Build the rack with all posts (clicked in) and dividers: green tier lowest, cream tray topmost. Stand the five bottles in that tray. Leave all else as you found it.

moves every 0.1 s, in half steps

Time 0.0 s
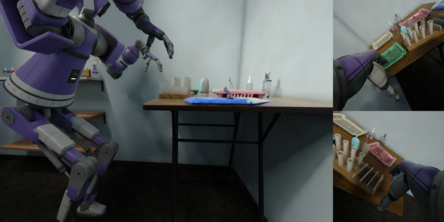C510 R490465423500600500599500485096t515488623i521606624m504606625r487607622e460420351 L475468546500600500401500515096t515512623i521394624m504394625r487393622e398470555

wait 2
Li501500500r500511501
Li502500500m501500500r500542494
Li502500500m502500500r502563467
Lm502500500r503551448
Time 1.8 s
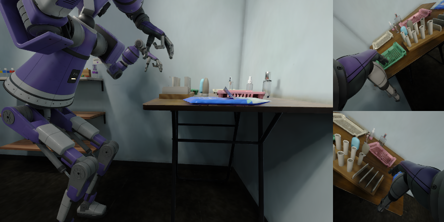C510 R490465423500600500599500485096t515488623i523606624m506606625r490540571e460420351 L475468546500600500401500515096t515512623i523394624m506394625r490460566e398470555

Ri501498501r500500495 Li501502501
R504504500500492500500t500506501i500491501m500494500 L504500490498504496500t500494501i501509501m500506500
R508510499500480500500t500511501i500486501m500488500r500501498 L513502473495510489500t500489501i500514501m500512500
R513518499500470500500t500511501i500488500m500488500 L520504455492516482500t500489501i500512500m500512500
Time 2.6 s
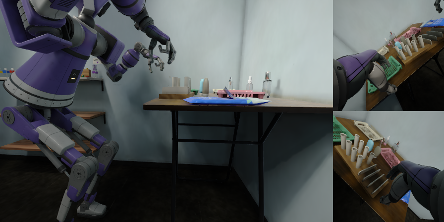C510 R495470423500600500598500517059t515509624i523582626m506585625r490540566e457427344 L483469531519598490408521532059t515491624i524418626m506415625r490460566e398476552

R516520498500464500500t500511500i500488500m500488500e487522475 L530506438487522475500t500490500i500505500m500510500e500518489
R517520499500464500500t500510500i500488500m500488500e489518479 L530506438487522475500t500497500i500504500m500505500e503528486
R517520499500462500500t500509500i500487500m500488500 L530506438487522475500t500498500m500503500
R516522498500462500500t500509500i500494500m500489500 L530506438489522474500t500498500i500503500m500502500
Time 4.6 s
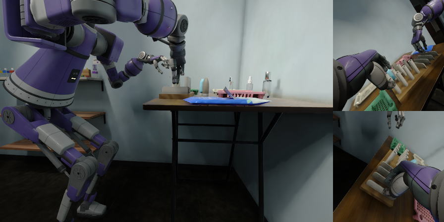C510 R510492422500600500520500598017t515531624i524563626m506562625r490540566e459449344 L497471503545582465436557551040t515480624i524425625m506426625r490460566e402488546

hold
R500502500
hold
hold
R500504500t500501500i500499500m500499500
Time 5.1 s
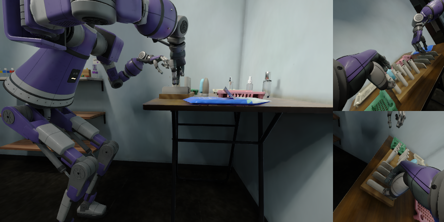C510 R510493422500600500520500598017t515531624i524563626m506562625r490540566e459450343 L497471504545582465436557551040t515480624i524425625m506426625r490460566e402488546

R499518498t500506500i500494500m500495500
R498534496e498508496
R498538496497500499500t500505500i500494500m500495500e499508498
R499534498t500505500i500494500m500494500
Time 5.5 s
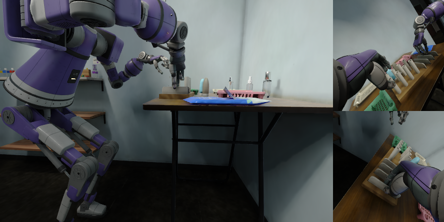C510 R510499421500600500520500598006t515536625i524557626m506558626r490540566e458451343 L497471503545582464436557551040t515480624i524425625m506426625r490460566e402488546

R498520501500500500500t500505500i500494500m500495500
Rt500501500m500494500
Rt501507497i499496498m500498498r500500499
Rt502515494i498494497m500496497r500500497
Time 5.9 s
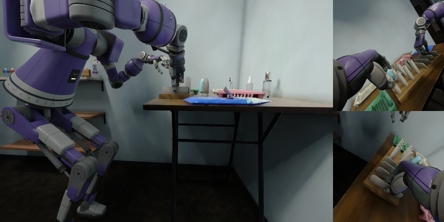C510 R510500422500600500520500598001t515536625i524553626m506553626r490540566e458452343 L497471503545582465436557551040t515480624i524425625m506426625r490460566e402488546

Rt503521491i498492496m500494495
Rt502519492r500500497
Rt502518493i498490496m499492496r500500497
Rr500500497
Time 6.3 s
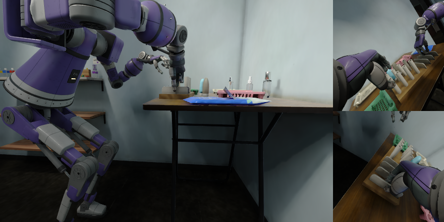C510 R510501422500600500520500598000t515539624i524554626m507554625r490540562e458453343 L497471503545582464436557551040t515480624i524425625m506426625r490460566e402488546

R500500500r500500497
R500492500
R500482500r500501497
R500466500
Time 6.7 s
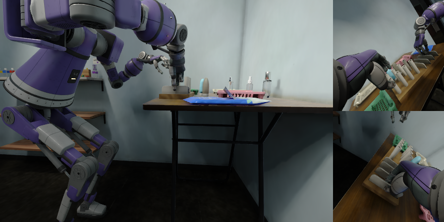C510 R510499422500600500520500598000t515539624i524554626m506554625r490541559e458452343 L497471504545582464436557551040t515480624i524425625m506426625r490460566e402488546

R504456498500502500500
R518444492500510500500r500501498
R538434487500518500500
R551426483500524500500e509456511
